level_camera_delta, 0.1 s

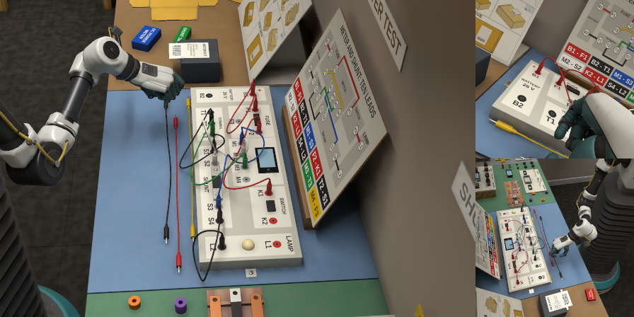R -150 1042 1306, 18 96 20, 98 -19 3, 9, tips 17 30 106, 18 64 108, 6 44 75, -10 40 66, -21 39 59. Base. Camera 1131, 2 69 72, 100 -3 0

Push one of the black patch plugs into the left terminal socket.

R487534525519496504501t500500500i500500500m500500500r500500500l500500500 B500500500
